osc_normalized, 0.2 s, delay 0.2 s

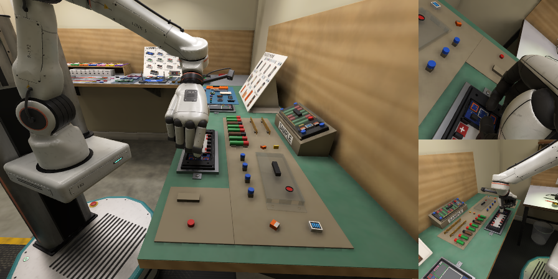R 547 84 853, 0 -1 -100, 34 -94 0, 3, tips 24 49 155, 25 85 157, 9 62 103, -14 57 94, -31 56 84. Base. Camera 749 -343 1143, -32 83 -46, 93 37 1

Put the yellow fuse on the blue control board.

[0.150, 0.126, 0.021, 0.000, -0.004, 0.041, 0.93, 0.000, 0.000, 0.000, 0.000, 0.000, 0.000, 0.000, 0.000, 0.000, 0.000, 0.000, 0.000, 0.000, 0.000, 0.000, 0.000, 0.000, 0.000]
